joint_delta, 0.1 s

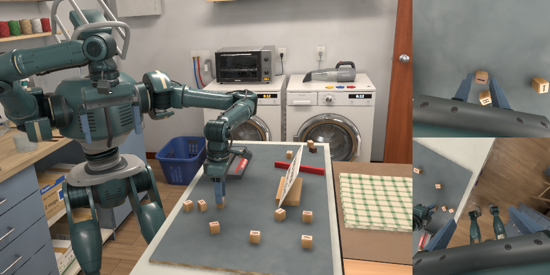R joints 126 13 -103 71 -55 98 -124, 478 -44 1174, 0 0 -100, 0 -100 0, 110. L joints 79 54 -82 104 84 -90 101, 452 251 907, -1 0 -100, 78 -63 -1, 36. Torso joints 379. Base. Camera 1383 -195 1456, -86 38 -33, 42 90 -7

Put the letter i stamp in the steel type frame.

R500500500501500499501500 L493498493497494510500500
